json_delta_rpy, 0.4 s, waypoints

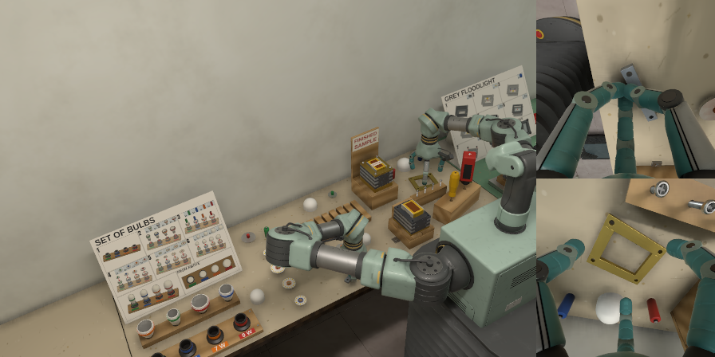R 637 -306 56, 0 0 -100, 24 97 0, 101, tips 0 -58 147, 50 29 147, -50 29 147. L 384 199 23, 0 0 -100, 88 47 0, 0, tips 0 5 145, 5 -4 147, -5 -4 148. Base. Camera -520 794 1344, 72 -28 -63, -44 -89 -12

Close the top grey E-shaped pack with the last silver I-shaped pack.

{"right": {"position": {"x": -0.1, "y": 0.2, "z": 0.2}, "thumb": {"thumb_x": 0.0, "thumb_y": -0.2, "thumb_z": 0.0}, "index": {"index_x": 0.4, "index_y": 0.4, "index_z": -0.1}, "middle": {"middle_x": -0.2, "middle_y": 0.3, "middle_z": 0.0}}, "left": {"position": {"x": 3.0, "y": -107.1, "z": 117.6}, "rotation": {"roll": -0.1, "pitch": -0.1, "yaw": 19.8}, "thumb": {"thumb_x": 0.0, "thumb_y": 2.0, "thumb_z": 0.0}, "index": {"index_x": -4.0, "index_y": 3.0, "index_z": -3.0}, "middle": {"middle_x": 5.0, "middle_y": 2.0, "middle_z": -3.0}}, "base": {"forward": 0.0, "left": 0.1, "turn_left": 0.0}}
